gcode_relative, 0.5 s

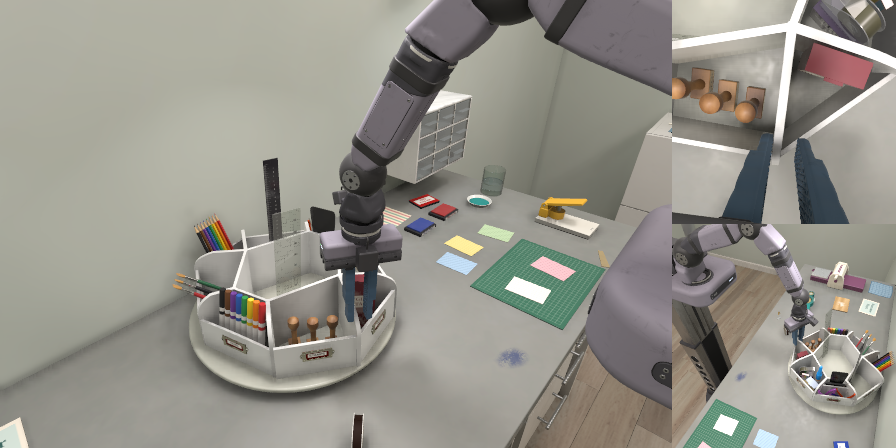R 497 74 139, 1 0 -100, -54 -84 -1, 22. Camera 110 521 666, 61 -62 -50, -72 -70 -1

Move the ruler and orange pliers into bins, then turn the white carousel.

G91 G1 X-1.0 Y-2.5 Z0.0 A0.0 B0.0 C0.5 S22.2
